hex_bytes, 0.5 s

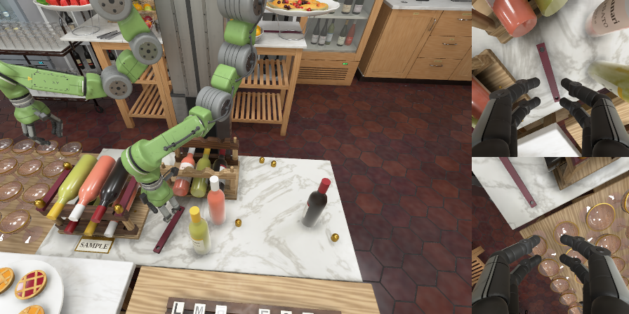R -697 602 673, 0 100 0, -48 0 -88, 31, tips 18 -23 146, 18 24 146, -18 23 147, -18 -23 146. L -231 687 409, 1 100 1, 80 0 -60, 32, tips 18 24 147, 18 -24 146, -18 -24 147, -18 24 147. Base. Camera 809, 0 73 69, 100 0 0

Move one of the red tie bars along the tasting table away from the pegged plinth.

800800800800800800C1C8008008008008008008008008008008008007B5809B088028054C8BE9800800800800800800800800800800800800800800800
